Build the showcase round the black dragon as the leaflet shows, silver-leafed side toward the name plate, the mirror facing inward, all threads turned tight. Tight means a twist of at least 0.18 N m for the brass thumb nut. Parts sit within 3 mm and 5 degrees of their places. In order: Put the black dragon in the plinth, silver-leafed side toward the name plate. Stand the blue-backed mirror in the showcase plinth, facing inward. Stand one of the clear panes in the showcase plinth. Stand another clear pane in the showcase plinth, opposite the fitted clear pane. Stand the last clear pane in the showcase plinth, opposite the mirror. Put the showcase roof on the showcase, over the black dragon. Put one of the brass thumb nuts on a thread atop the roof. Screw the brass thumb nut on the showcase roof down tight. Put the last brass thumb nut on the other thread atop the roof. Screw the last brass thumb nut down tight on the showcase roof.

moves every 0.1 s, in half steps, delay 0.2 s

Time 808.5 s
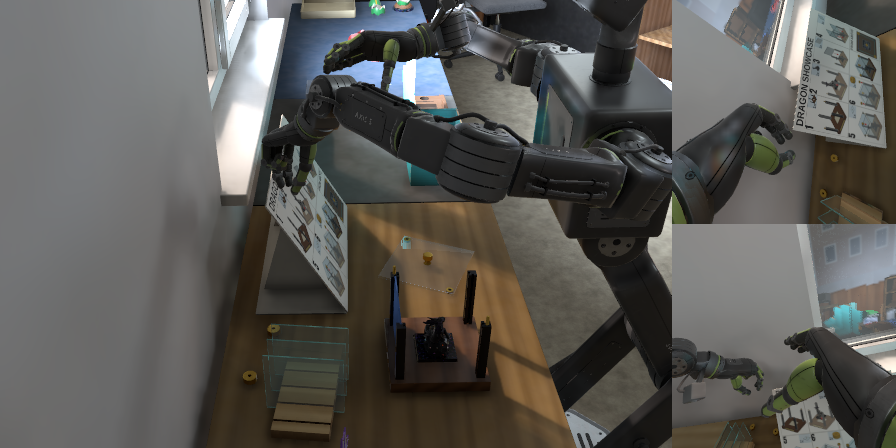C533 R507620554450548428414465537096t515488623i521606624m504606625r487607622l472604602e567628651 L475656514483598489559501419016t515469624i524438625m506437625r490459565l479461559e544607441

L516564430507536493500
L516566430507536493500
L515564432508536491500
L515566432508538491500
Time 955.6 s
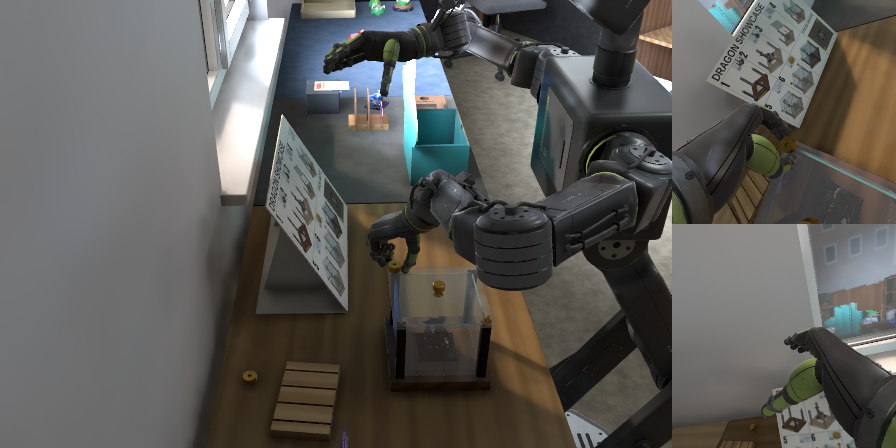C533 R507620554450548428414465537096t515488623i521606624m504606625r487607622l472604602e567628651 L522695510500600500578500437029t516474623i523430625m506430625r490460565l479461559e552625422

hold
hold
Lt500495500i500505500m500505500
L504500501i500506500
Li500506500m500505500
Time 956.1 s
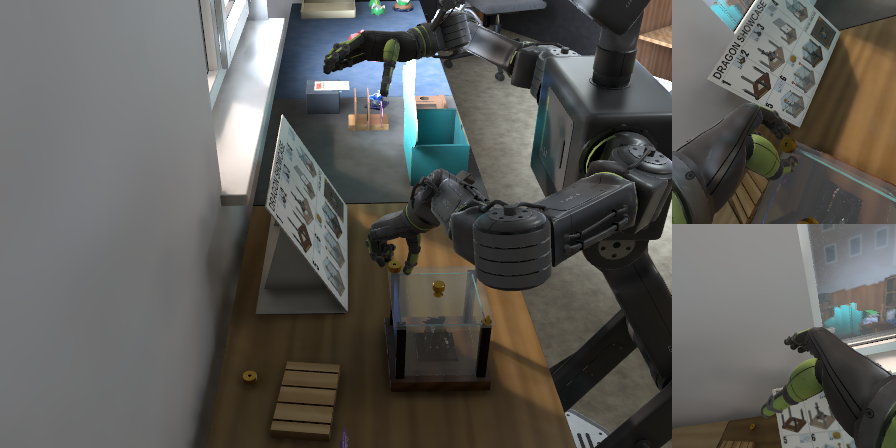C533 R507620554450548428414465537096t515488623i521606624m504606625r487607622l472604602e567628651 L522695510500600500578500438037t515479624i524427626m506427625r490460566l479461559e552625422

Lt500496500i500506500m500505500
Li500506500m500505500
Lt500497500i500501500m501500500
Lt500496500
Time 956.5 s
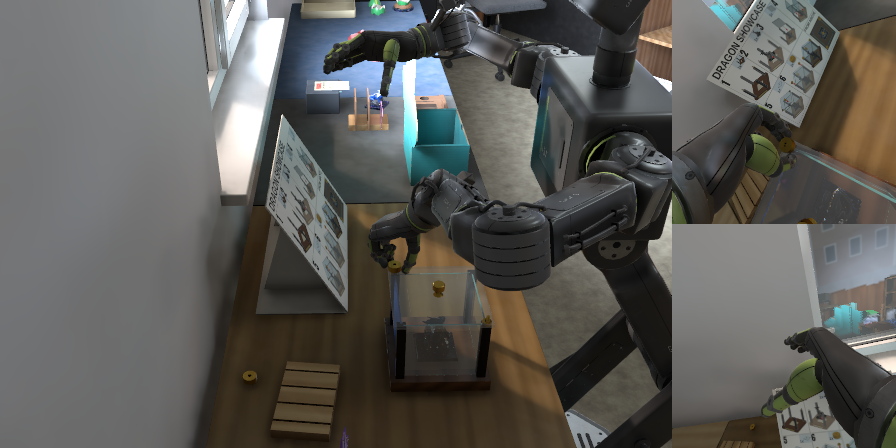C533 R507620554450548428414465537096t515488623i521606624m504606625r487607622l472604602e567628651 L523695511500600500578500438025t515474624i524434626m506433625r490460566l479461559e552625422

Lt500496500m500499499
Lt500501500i499502499m500501499
Lt501491497i499509498m499507498r500500499l500500499
Lt502479493i498514496m499512496r500500497l501500497
Lt503471488i497517494m499515494
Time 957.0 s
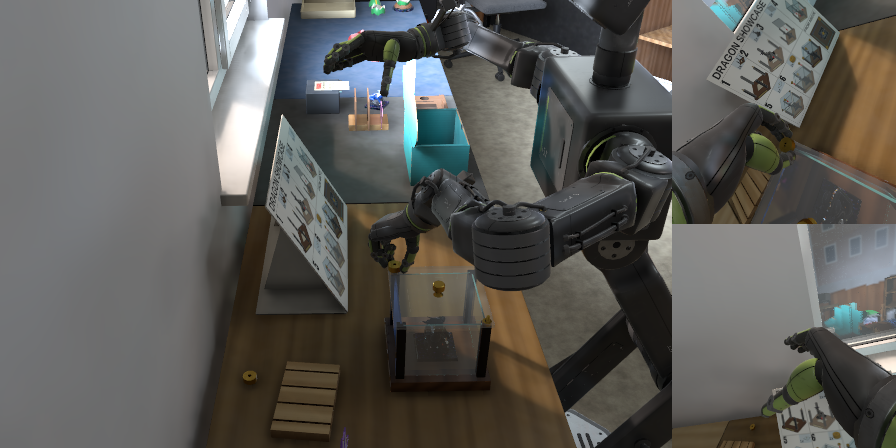C533 R507620554450548428414465537096t515488623i521606624m504606625r487607622l472604602e567628651 L523695511500600500578500438020t515470624i524436626m506433625r490460566l479461559e552625422

Li497516494r500500497l501499497
Li497516494m500514494r500500497l501500497
Ll500500498
Lr500500497l500500498
hold
